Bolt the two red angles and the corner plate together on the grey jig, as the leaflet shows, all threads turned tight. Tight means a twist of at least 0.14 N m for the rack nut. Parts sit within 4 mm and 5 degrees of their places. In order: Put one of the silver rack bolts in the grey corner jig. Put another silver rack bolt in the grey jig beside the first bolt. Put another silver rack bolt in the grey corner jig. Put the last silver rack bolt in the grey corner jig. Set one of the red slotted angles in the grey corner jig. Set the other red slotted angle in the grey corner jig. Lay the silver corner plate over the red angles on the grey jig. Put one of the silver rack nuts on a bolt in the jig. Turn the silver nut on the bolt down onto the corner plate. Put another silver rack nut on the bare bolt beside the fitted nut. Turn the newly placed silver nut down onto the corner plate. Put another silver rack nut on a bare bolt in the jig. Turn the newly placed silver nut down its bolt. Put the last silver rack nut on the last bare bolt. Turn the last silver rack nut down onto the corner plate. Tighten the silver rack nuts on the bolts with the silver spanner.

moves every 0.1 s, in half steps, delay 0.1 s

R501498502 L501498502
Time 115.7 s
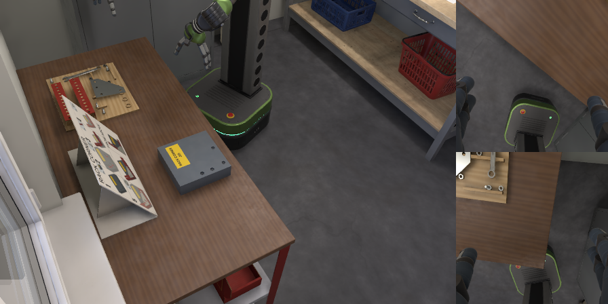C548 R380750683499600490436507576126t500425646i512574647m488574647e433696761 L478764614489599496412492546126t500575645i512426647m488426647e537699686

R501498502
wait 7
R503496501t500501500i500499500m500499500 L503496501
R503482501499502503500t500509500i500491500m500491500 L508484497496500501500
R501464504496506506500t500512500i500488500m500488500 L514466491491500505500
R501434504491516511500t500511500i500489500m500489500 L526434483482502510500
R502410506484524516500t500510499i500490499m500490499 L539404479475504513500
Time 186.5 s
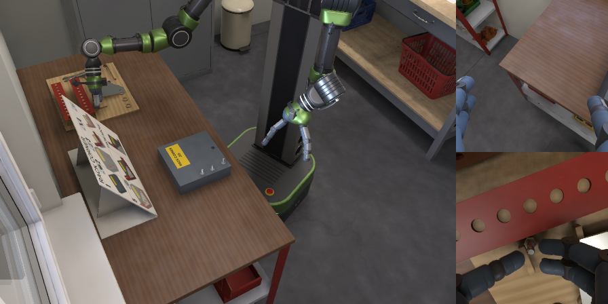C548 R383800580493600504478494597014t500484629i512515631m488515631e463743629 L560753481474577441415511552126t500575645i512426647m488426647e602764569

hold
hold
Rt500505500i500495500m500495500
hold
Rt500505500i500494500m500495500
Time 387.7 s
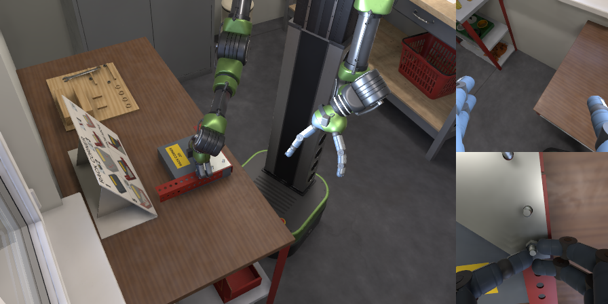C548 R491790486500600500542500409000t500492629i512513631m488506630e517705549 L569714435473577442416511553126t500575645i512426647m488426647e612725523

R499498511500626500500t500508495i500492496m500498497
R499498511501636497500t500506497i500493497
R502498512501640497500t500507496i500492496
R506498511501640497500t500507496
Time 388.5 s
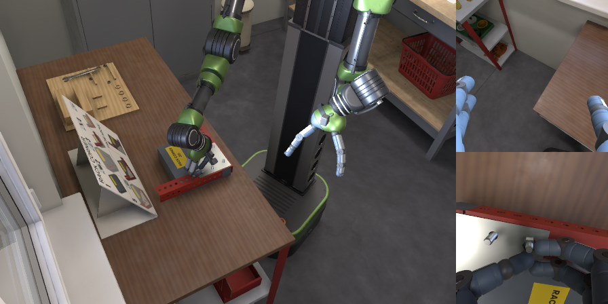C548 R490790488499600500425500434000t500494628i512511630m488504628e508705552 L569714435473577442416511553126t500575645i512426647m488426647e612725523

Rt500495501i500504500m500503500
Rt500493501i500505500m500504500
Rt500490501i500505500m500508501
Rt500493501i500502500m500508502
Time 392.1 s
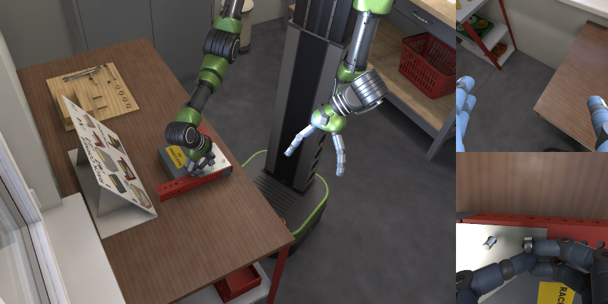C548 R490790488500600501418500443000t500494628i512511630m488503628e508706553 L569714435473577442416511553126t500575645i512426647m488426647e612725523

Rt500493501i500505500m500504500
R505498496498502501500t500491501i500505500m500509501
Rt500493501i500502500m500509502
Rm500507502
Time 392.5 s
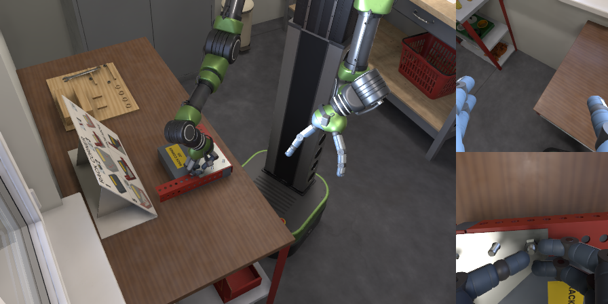C548 R492790488500600500414501450006t500488629i512515631m488508628e508707555 L570714435473577442416511553126t500575645i512426647m488426647e613725523

Rm500504502
R497498503500478500500
R496498501498442501500m500502500
R497498497498404501500m500501500
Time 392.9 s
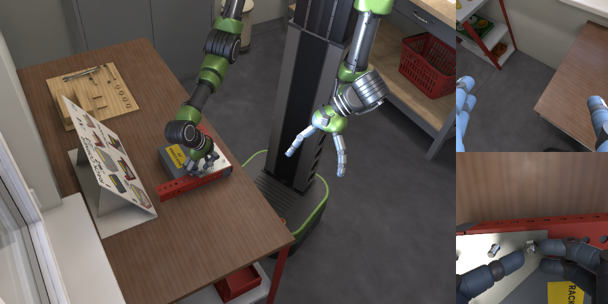C548 R491790487500600500414500450014t500484629i512516631m488514630e508707554 L569714435473577442416511553126t500575645i512426647m488426647e612725523

R497498497500380500500
R499498496500370500500
R499496498503366501500
R501498497502366499500
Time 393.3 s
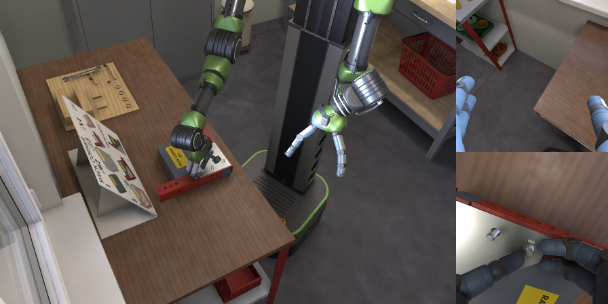C548 R490790487500600499445499417015t500484629i512516631m488515630e509702548 L569714435473577442416511553126t500575645i512426647m488426647e612725523

R501496497501364502500
R503496497501364502500
R504498499501364502500
R504498501503386501500t500505500i500495500m500495500
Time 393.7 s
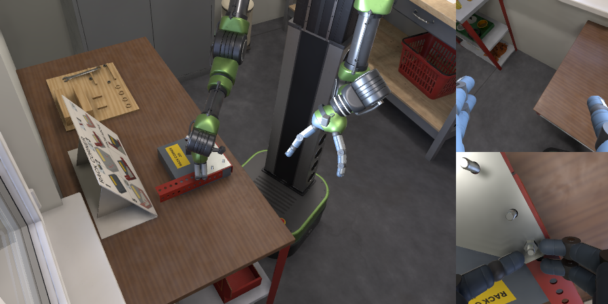C548 R490790486501600499512499401015t500484629i512516631m488515630e514703547 L569714435473577442416511553126t500575645i512426647m488426647e612725523

R503498503503426501500
Ri500495500m500495500
Rt500505500i500495500m500495500
R499500504500498500500t500505500i500500499m500495500
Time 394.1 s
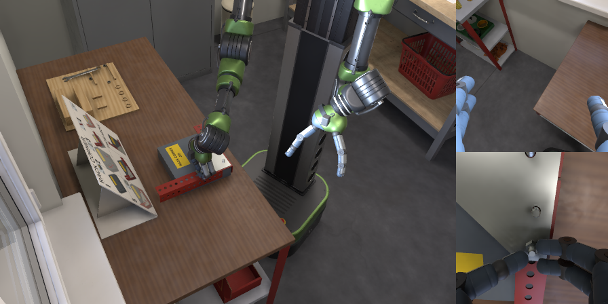C548 R491790485500600500564500423006t500488629i512512631m488511631e519708552 L570714435473577442416511553126t500575645i512426647m488426647e612725523

R499500504500504500500i500500499m500495500
R497500505500530500500t500501499i500497498m500500499
R497500505500574500500t500502497i500493497m500499498
R498500507500618500500t500505496i500491496m500497497
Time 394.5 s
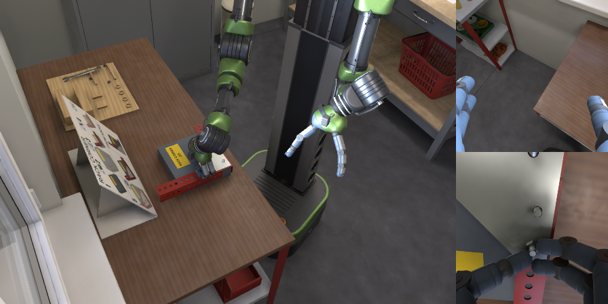C548 R491790485500600500563500422001t500492629i512513631m488506630e519708552 L569714435473577442416511553126t500575645i512426647m488426647e612725523

R497498511500646500500
R498498513500658500500t500506497
R501498515502664499500
R504498513501666497500
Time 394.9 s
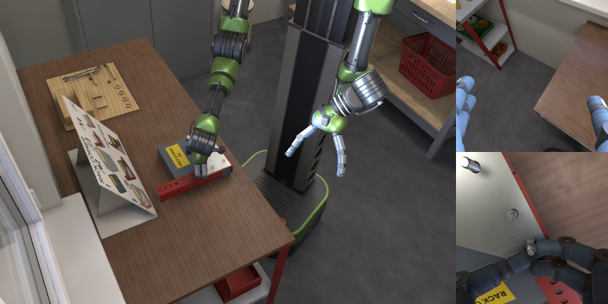C548 R490790486500600499502499400000t500491628i512512631m488504628e513702546 L569714435473577442416511553126t500575645i512426647m488426647e612725523

R508498512501666497500
R511496509501640497500t500502499i500497499
R511496507501596497500t500499500i500501500
Rt500497501i500503501m500502500
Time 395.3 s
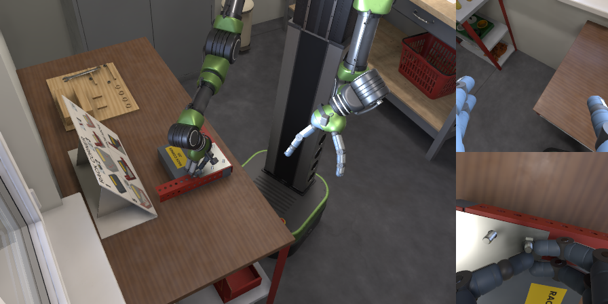C548 R490791488499600500427499432000t500493628i512510630m488504628e508705552 L569714435473577442416511553126t500575645i512426647m488426647e612725523

R508496499t500495500i500504500m500503500
Rt500494501i500505500m500505500
Rt500493501i500505500m500508501
Ri500502500m500508502
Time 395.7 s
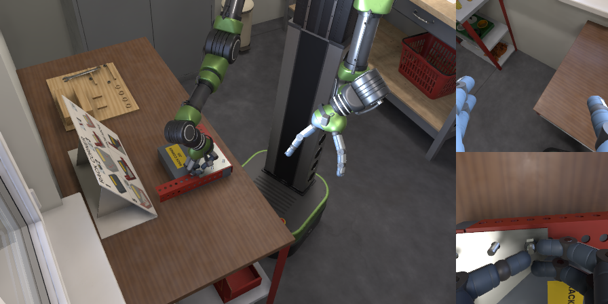C548 R491790488500600500414501449003t500489628i512514630m488506628e508707555 L569714435473577442416511553126t500575645i512426647m488426647e612725523

Rt500496501m500506502
Rm500504502
R499498503498478501500
R498500501498438501500
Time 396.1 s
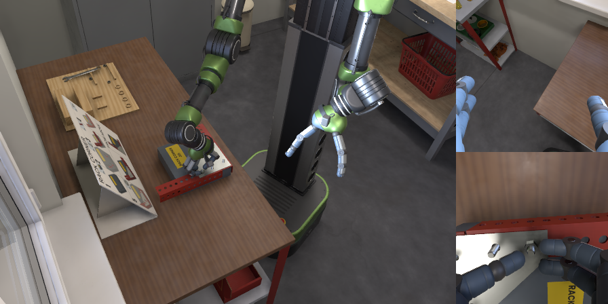C548 R491790487500600500414500450013t500484629i512516630m488514629e508707555 L569714435473577442416511553126t500575645i512426647m488426647e612725523

R497498499500400500500
R497498497500376500500
R499498496502364499500
R499498496502360499500
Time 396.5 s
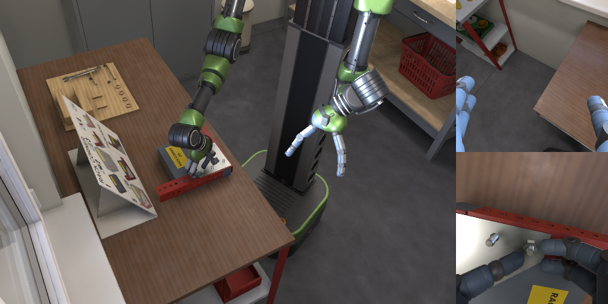C548 R491790487500600499440499420015t500484629i512516630m488515630e508704549 L569714435473577442416511553126t500575645i512426647m488426647e612725523

R501496497502358499500
R501496497500358500500
R504496499501358502500
R504498499501358502500
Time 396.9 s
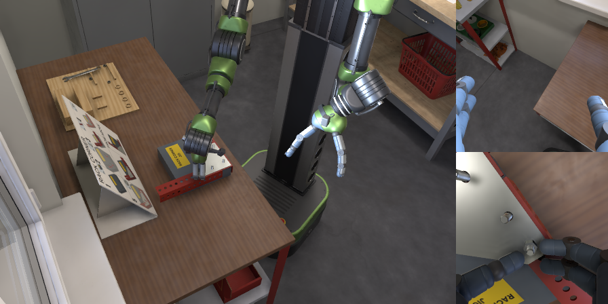C548 R490790486501600499508499400015t500484629i512516630m488515630e513702546 L569714435473577442416511553126t500575645i512426647m488426647e612725523

R506498498501358502500
R504498501501358502500
R504496501501380502500t500505500i500495500m500495500
hold
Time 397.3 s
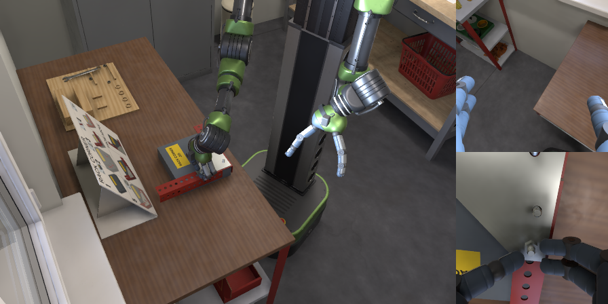C548 R491790485501600499573499432015t500484629i512516630m488515630e520710555 L569714435473577442416511553126t500575645i512426647m488426647e612725523

Rt500505500i500495500m500495500
Rt500505500i500499500m500495500
Rt500505500i500500499m500495500
R499500503500502500500t500505500m500495500
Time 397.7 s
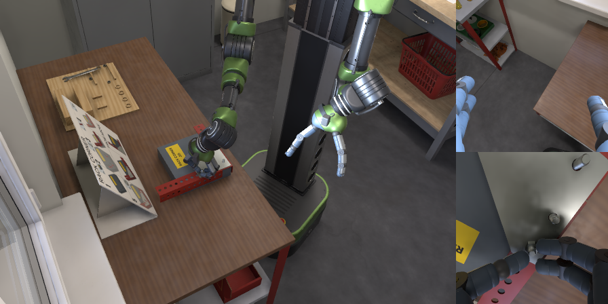C548 R492790485501600500591499460005t500489629i512513631m488510630e522714560 L570714435473577442416511553126t500575645i512426647m488426647e612725523

R497500505500530500500t500500499i500498499m500500499
R497500505500576500500t500502497i500495498m500499498
R496500508500620500500t500505496i500492497m500498498
R494498508500648500500t500507495m500496497
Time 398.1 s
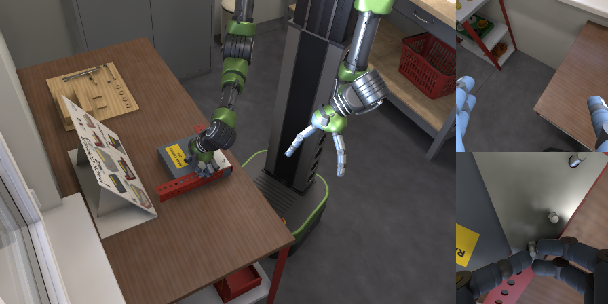C548 R491790485501600500586499450001t500491629i512514631m488506630e521713559 L569714435473577442416511553126t500575645i512426647m488426647e612725523

R496498512502660499500t500505497i500494497m500499499
R499498515502664499500m500499500
R503498516504666499500t500506496i500494497
R506496517504668499500t500506496m500499499
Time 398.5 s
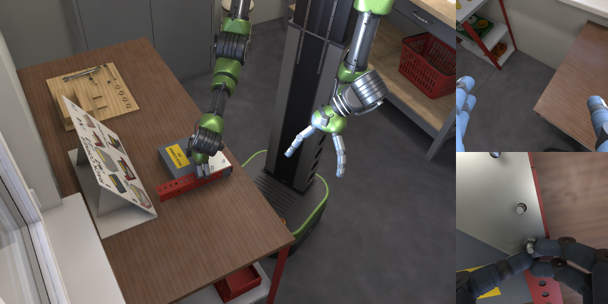C548 R490791485500600498525498403000t500492628i512512630m488504628e515704548 L569714435473577442416511553126t500575645i512426647m488426647e612725523

R509496516503668497500m500499499
R513496513501668497500t500505497i500494498m500498499
R514494510501642497500t500503498i500496498m500499500
R515494508501596496500t500497501i500501500m500504502
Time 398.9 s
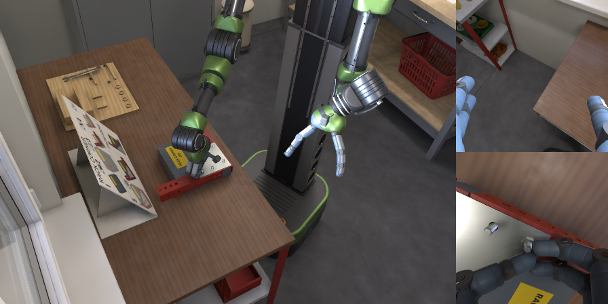C548 R489791487499600499442499418000t500495626i512509629m488504628e508703549 L569714435473577442416511553126t500575645i512426647m488426647e612725523

R514494504501552496500t500490503i500505501m500510503
Rt500487503i500506501m500511502
Rt500487503i500505501
R502500499498502501500t500493502
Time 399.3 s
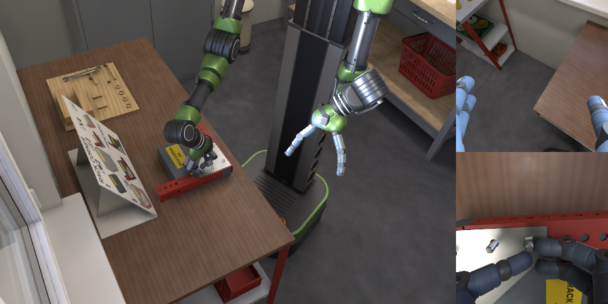C548 R491790488501600501414501449006t500489628i512513630m488512630e508707554 L569714435473577442416511553126t500575645i512426647m488426647e612725523

Rt500498500i500501500
Rt500501500
R499498503
R498498501498474501500
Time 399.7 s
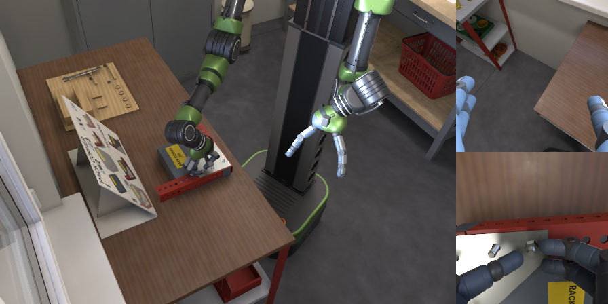C548 R491790488500600500414500450016t500482629i512516631m488516630e508707555 L570714435473577442416511553126t500575645i512426647m488426647e612725523

R497498499499428503500
R496498495499384503500
R498498494501356502500
R498496494503344501500
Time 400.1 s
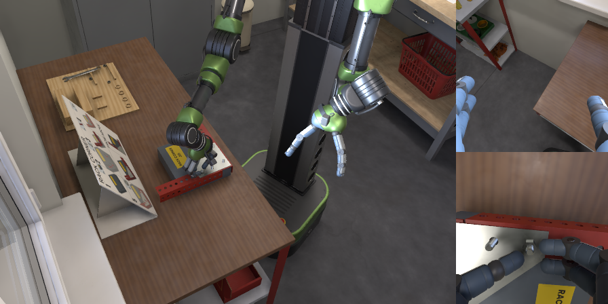C548 R491790487499600499430499429015t500483629i512516631m488516630e508705551 L569714435473577442416511553126t500575645i512426647m488426647e612725523

R501496496503340501500
R501496497503340501500
R504496499503340501500
R504492501503364501500
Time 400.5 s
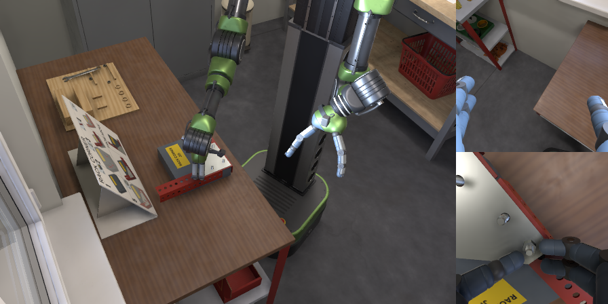C548 R490790485500600498503498400015t500483629i512516631m488516630e513703547 L569714435473577442416511553126t500575645i512426647m488426647e612725523

R503482503503408501500
R501470504
R501458504
R499456503
